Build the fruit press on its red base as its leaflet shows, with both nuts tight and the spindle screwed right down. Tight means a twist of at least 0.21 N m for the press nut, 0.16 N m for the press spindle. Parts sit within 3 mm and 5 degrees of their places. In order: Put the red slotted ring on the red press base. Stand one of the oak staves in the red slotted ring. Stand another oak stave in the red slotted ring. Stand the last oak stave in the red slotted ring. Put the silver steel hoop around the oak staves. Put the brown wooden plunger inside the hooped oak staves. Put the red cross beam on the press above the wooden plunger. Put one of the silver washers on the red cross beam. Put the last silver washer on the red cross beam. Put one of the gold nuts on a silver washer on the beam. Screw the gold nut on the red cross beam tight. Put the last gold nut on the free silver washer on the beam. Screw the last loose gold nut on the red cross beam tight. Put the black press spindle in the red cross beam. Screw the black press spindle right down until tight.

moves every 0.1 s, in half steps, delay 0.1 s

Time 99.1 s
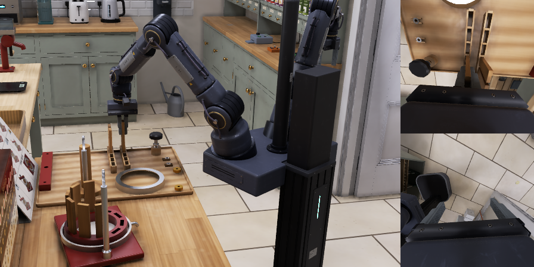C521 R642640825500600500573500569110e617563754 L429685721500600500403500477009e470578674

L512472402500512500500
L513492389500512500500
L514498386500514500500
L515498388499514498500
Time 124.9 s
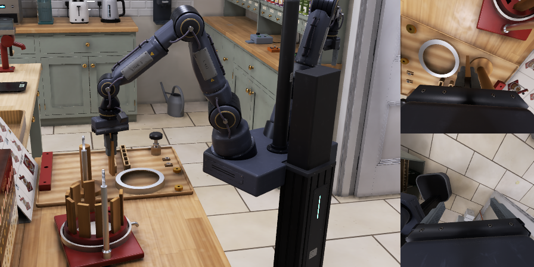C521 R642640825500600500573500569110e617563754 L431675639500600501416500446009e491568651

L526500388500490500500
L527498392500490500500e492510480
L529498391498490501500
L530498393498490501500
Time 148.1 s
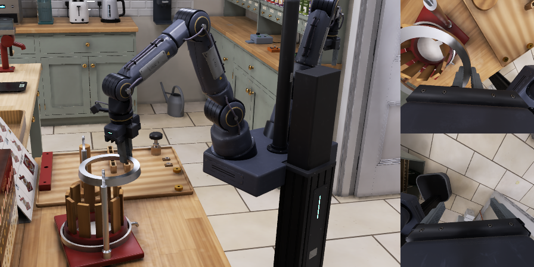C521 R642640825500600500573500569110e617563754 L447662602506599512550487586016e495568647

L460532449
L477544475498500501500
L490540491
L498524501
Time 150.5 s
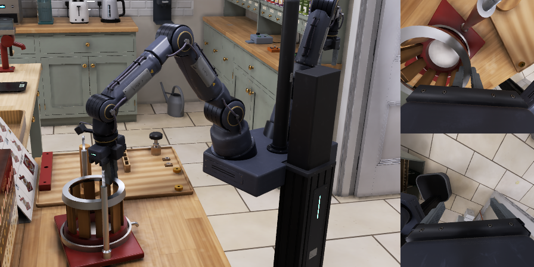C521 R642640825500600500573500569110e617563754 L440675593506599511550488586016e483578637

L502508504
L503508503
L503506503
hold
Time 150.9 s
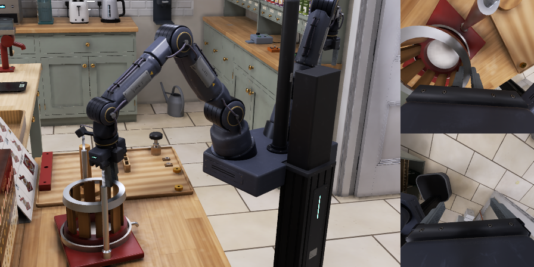C521 R642640825500600500573500569110e617563754 L440677594506599511550488586016e482578637

hold
hold
L500502500500500500516
hold
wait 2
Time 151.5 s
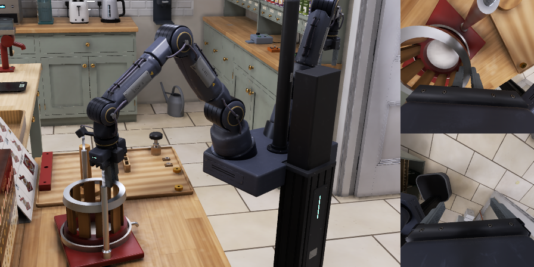C521 R642640825500600500573500569110e617563754 L440677594506599511550488586020e482578636

hold
hold
L502484499
L502458499
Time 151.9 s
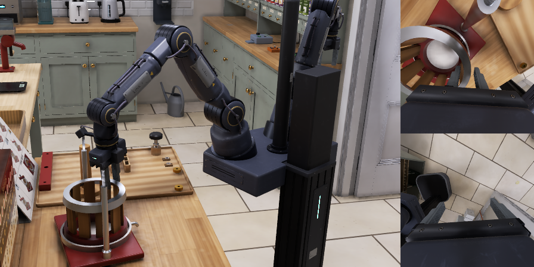C521 R642640825500600500573500569110e617563754 L440678594506599510550488586032e482578636

L500436511
L498426531
L489434558498500501500
L482462583496498502500
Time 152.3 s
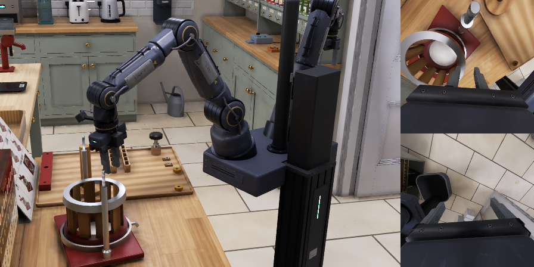C521 R642640825500600500573500569110e617563754 L439664598505599510550489586032e486574640

L475488599496498502528
L468494602495498504500
L459494596495498504500
L452494595494496502500
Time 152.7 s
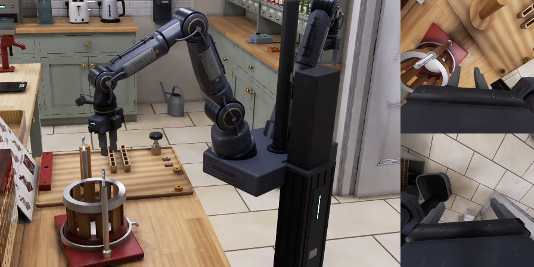C521 R642640825500600500573500569110e617563754 L432661620503600506549493587045e494568648

L445494592494498502500
L440496585496498502500
L431494580497498503500
L424494574497498503500
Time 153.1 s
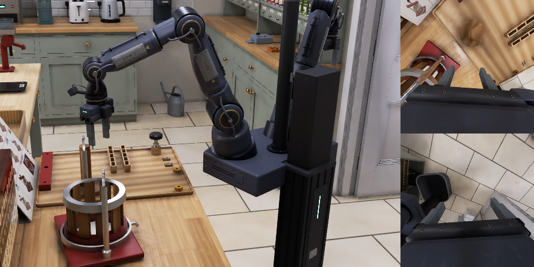C521 R642640825500600500573500569110e617563754 L421660637502600503547497588060e491569649

L434510561497498503500
L451538544496498502500
L470552523
L486548508e474518493
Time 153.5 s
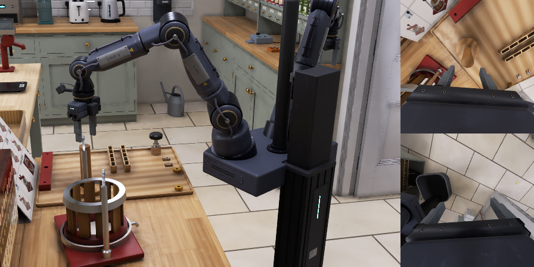C521 R642640825500600500573500569110e617563754 L408666649501600500546500589060e479575651

L498532501
hold
L502502499
hold
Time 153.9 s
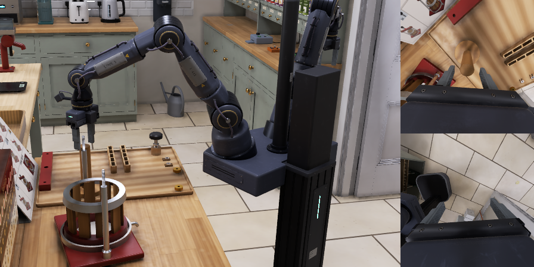C521 R642640825500600500573500569110e617562754 L408670649500600500546500589060e477576650

hold
hold
hold
L504498498
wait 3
L499518498
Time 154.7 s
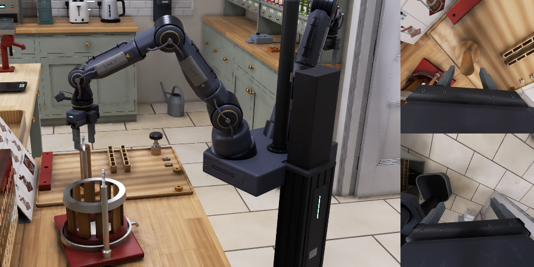C521 R642640825500600500573500569110e617562754 L408670649500600500546500589060e477576650

L500538500
L502552499
L502552499
L501542497
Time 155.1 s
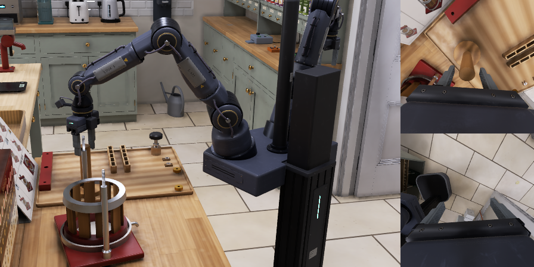C521 R642640825500600500573500569110e617562754 L408677649500600500546500589060e475578649

L502530499
L502516499
hold
hold
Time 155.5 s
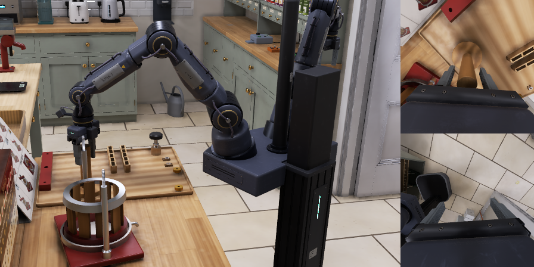C521 R642640825500600500573500569110e617562754 L408684649500600500546500589060e472580649

L500498500501500502460
L500498500501500502460
L502498499500500500460
L502498499500500500460
L501500497500500500461
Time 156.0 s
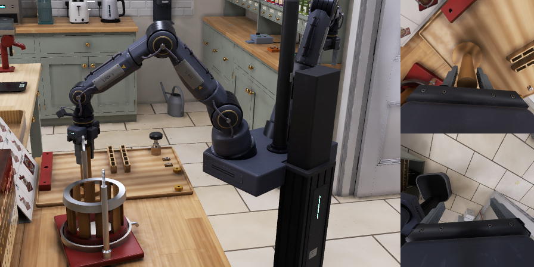C521 R642640825500600500573500569110e617562754 L408684649500600500546500589035e472580649

hold
hold
hold
L501472497
L505440496
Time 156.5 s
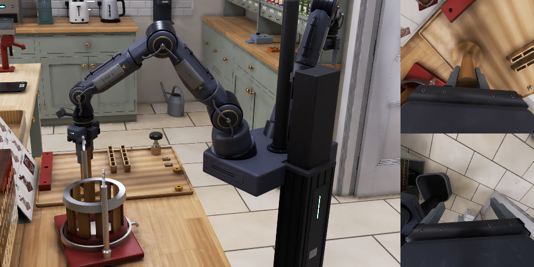C521 R642640825500600500573500569110e617562754 L408684649500600500546500589035e473580649

L513410488
L523396478
L540400460
L551416445
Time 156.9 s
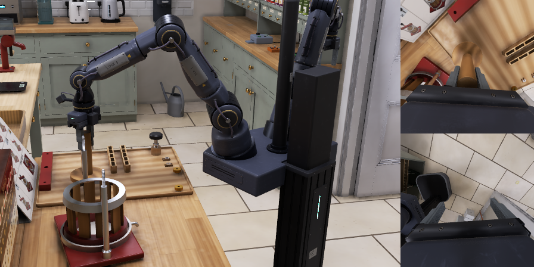C521 R642640825500600500573500569110e617562754 L410668647500600500546500589035e480574649

L563430431
L567442425
L568446418
L564448418
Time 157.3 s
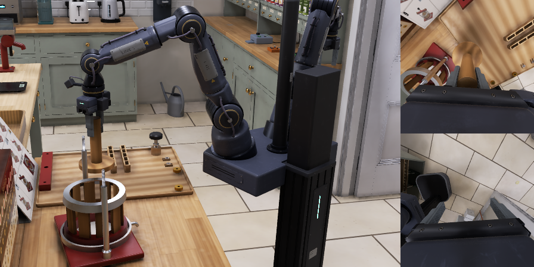C521 R642640825500600500573500569110e617562754 L424652631500600500546500589035e497566650

L560450415
L555450408
L545450404
L535454401
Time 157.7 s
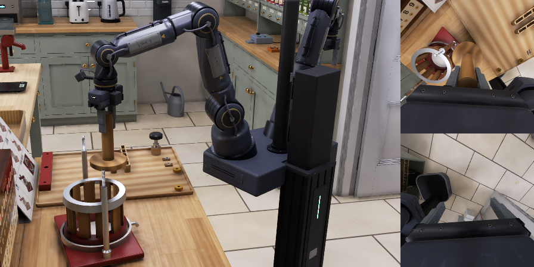C521 R642640825500600500573500569110e617562754 L434643616500600501546500589035e501564651

L522458396
L506464394
L484472392
L465486398
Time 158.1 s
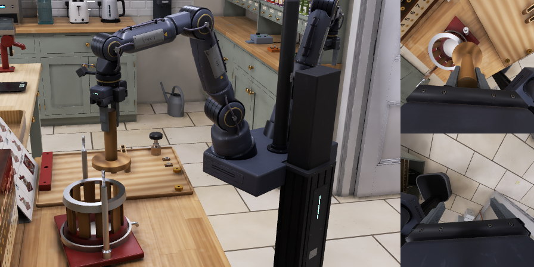C521 R642640825500600500573500569110e617562754 L439634595500600501546499589035e495567648

L460518423
L465544447e460546456
L481552473
L494542490
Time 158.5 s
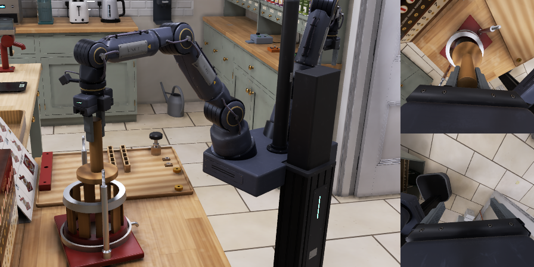C521 R642640825500600500573500569110e617563754 L431639577500600501546499589035e482579636

L498522501
hold
hold
L503498501
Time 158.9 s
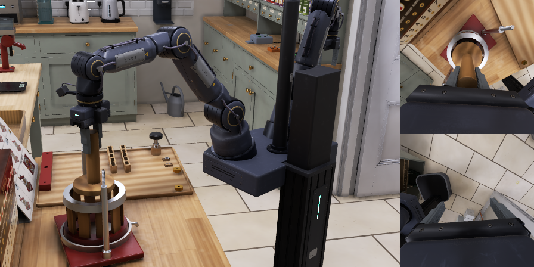C521 R642640825500600500573500569110e617563754 L430643576500600500546500589035e481580635

L503500501
L503518501
L501540502
L502556504
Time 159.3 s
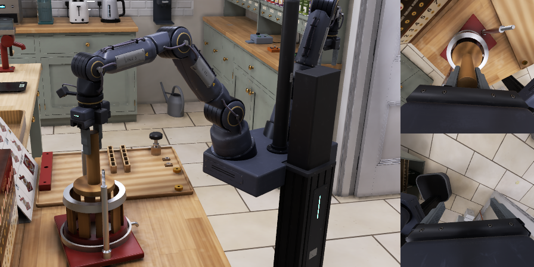C521 R642640825500600500573500569110e617563754 L431645576500600500546500589035e481580636

L501560502
L501562502
L501562502
L501564502
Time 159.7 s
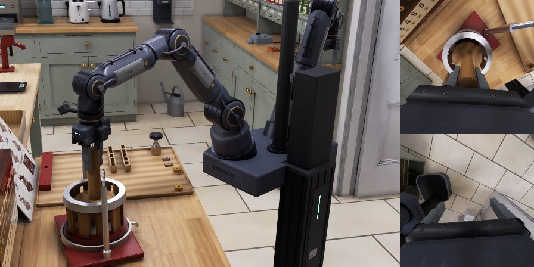C521 R642640825500600500573500569110e617563754 L430658577500600500546500589035e480581635

L503564501
L502562499
L502556499
L500546500
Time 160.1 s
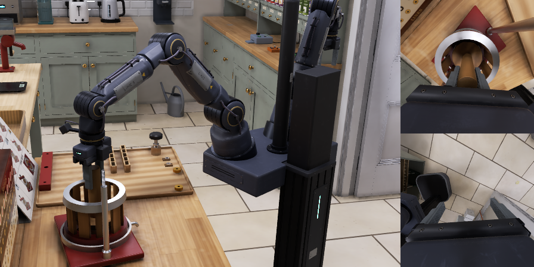C521 R642640825500600500573500569110e617563754 L430672577500600500546500589035e477584633

L503532501
L503514501
hold
L501500502
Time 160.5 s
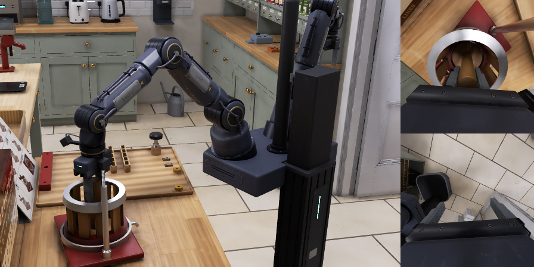C521 R642640825500600500573500569110e617563754 L430679577500600500546500589035e475587631

hold
L501502502500500500520
hold
hold
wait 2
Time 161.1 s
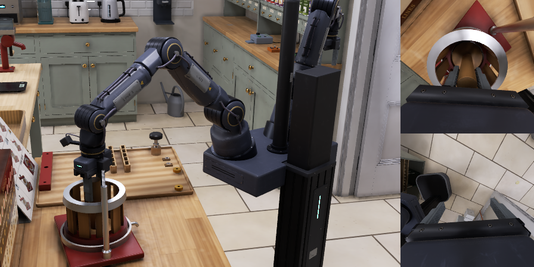C521 R642640825500600500573500569110e617563754 L430679577500600500546500589047e475587631

L502498499
L502492499
L502470499
L502442499
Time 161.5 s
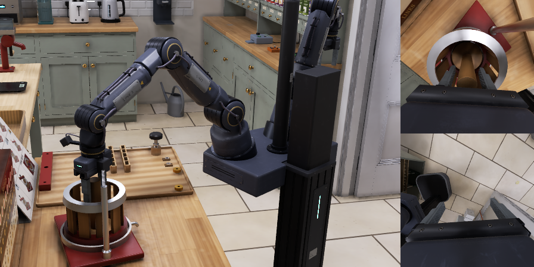C521 R642640825500600500573500569110e617563754 L430679577500600500546500589055e475587631

L501412502
L499398509
L491396525500504500500
L482410546500510500500
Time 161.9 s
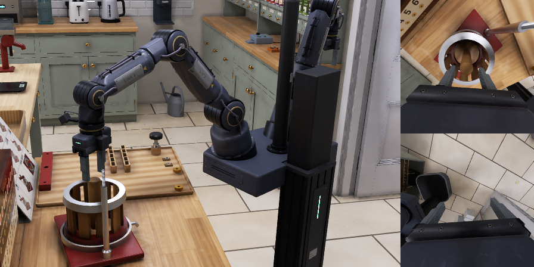C521 R642640825500600500573500569110e617563754 L430658579500600500547500588055e480580636

L471438572500516500500
L464470592500516500500
L459494601502518499500
L455504602500520500500
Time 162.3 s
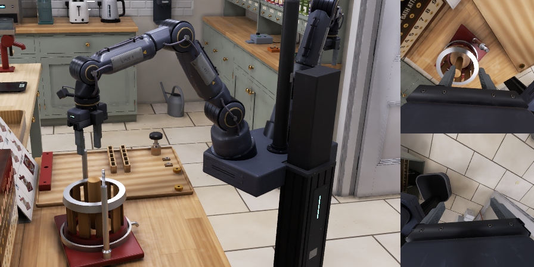C521 R642640825500600500573500569110e617563754 L424650594499600500555501583055e483576641

L454512599500520500500
L450518600500522500503
L451522596502522499500
L448526595502522499500
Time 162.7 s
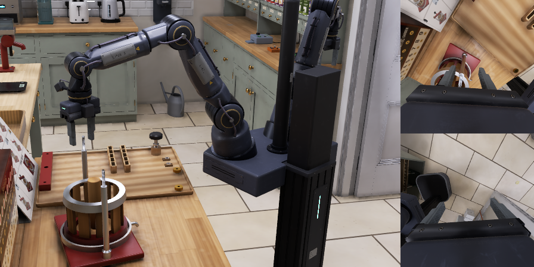C521 R642640825500600500573500569110e617563754 L414653615500600500568501574055e483574646

L445532592500522500500
L444536590500524500496
L443540588500524500500
L442542584501524502500
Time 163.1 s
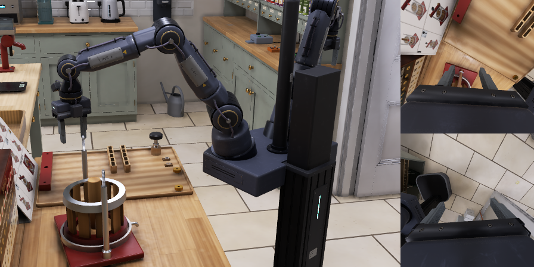C521 R642640825500600500573500569110e617563754 L402660634501600500579500562058e476577649

L439548583501524502506
L440548576500522500500
L440552576500522500500
L440556574501522502500
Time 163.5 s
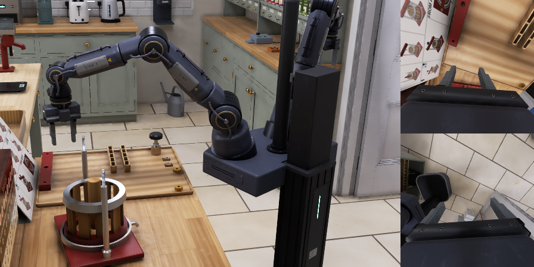C521 R642640825500600500573500569110e617563754 L389670651501600500588499548054e465585653

L440558570501520502500
L439558568501520502500
L437562569501518502500
L438562564501516502500
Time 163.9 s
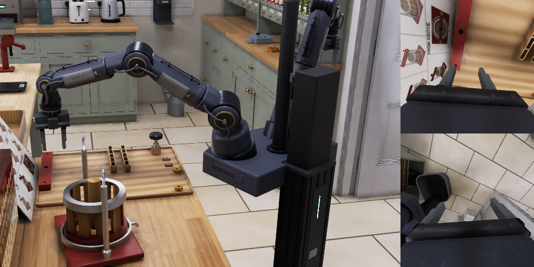C521 R642640825500600500573500569110e617563754 L375684668500600500595500532054e450603662

L445562555500514500500
L454560545500512500500
L471552529501508502500
L487542516
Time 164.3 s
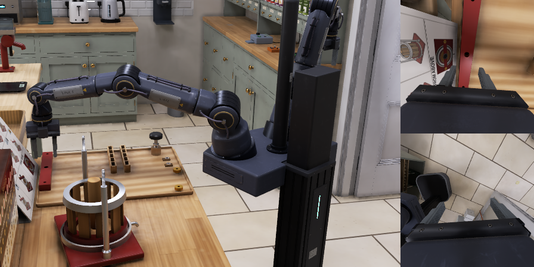C521 R642640825500600500573500569110e617563754 L365695678501600500597499525054e442620669

L497520503
hold
hold
L504522498
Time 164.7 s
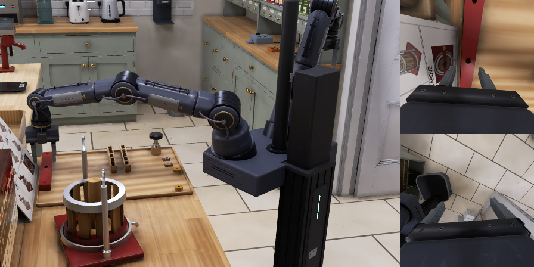C521 R642640825500600500573500569110e617563754 L364700679500600500597500524054e441626671

L504544498
L504552498
L501536497
L501520497
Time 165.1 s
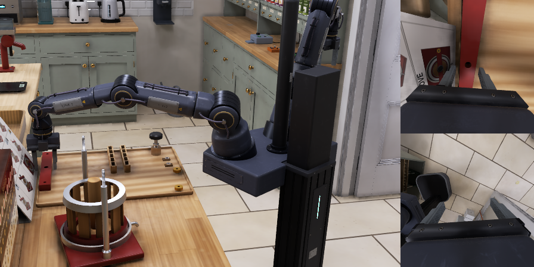C521 R642640825500600500573500569110e617563754 L365708679500600500597500524054e440629671

L502506499
hold
L502498499498500501460
L502498499498500501460
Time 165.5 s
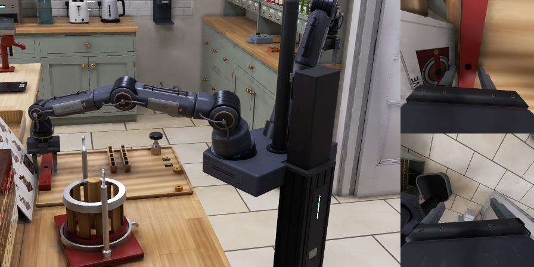C521 R642640825500600500573500569110e617563754 L365710679500600500597500524054e440631671

L502498499500500500460
hold
L502498499500500500460
hold
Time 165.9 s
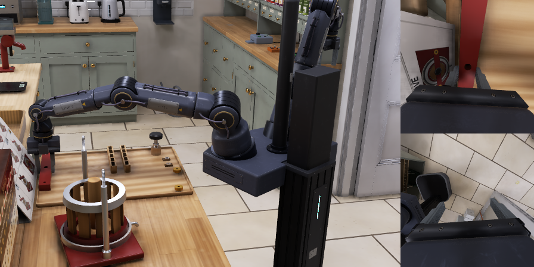C521 R642640825500600500573500569110e617563754 L365710679500600500597500524038e440631671

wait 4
L502472499
L503446497
L508412493501498502500
L519390488
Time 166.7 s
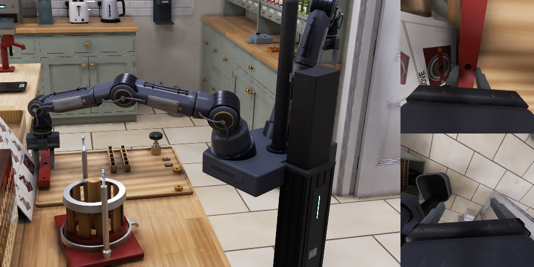C521 R641640825500600500573500569110e617563754 L365704678500600499597500524038e440628671

L530388479500496500500
L541396473500496500500
L550410463500494500500
L558412457502494499500
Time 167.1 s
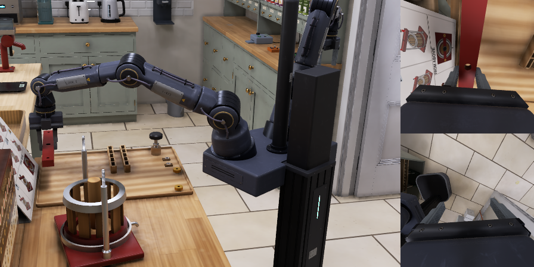C521 R642640825500600500573500569110e617563754 L371683674500600499596500527038e446610667

L565418452502494499500
L563422453500494500500
L565420452500494500500
L567420451500494500500
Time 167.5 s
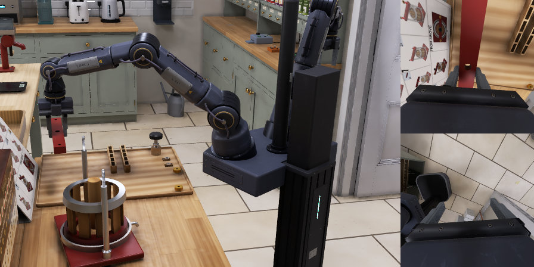C521 R642640825500600500573500569110e617563754 L383667664500600499595500531038e458591660

L566420449500494500500
L563424453500492500500
L563424453502492499500
L565422452502494499500
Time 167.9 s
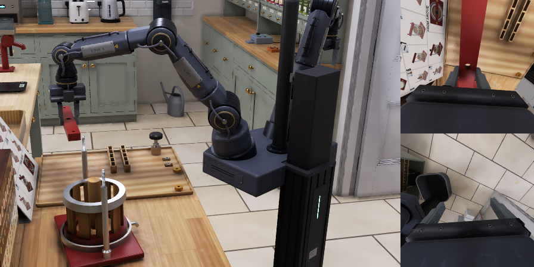C521 R642640825500600500573500569110e617563754 L397652654500600499593500536038e472579655

L564422450500496500500
L563422453500496500500
L559430454500496500500
L553442461500496500500
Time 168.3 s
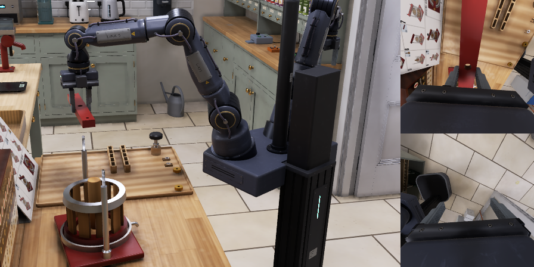C521 R642640825500600500573500569110e617563754 L409637644500600500592500539038e485571652

L538474472
L521504483
L510510492
hold
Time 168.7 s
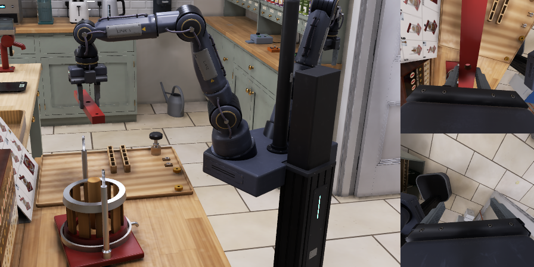C521 R642640825500600500573500569110e617563754 L416634639500600499592500540038e493567651

hold
hold
L503496501503500501500
B494503500
B485509500
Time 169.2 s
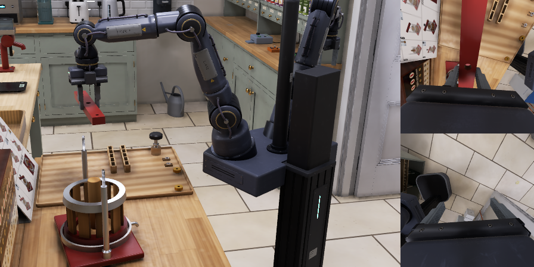C521 R642640825500600500573500569110e617563754 L416634639500600500592500540038e493567651

B474516500
B463521500
B454526500
B448530500
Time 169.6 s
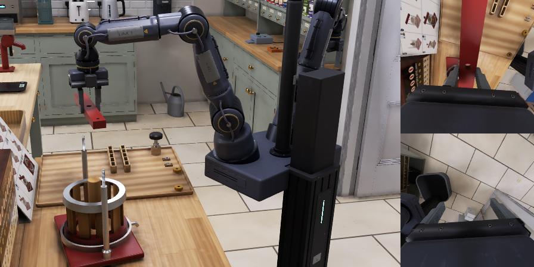C521 R644640815500600499573500569110e619563743 L419634628500600500592500540038e496567640

B445532500
B443533500
B442533500
B446531500
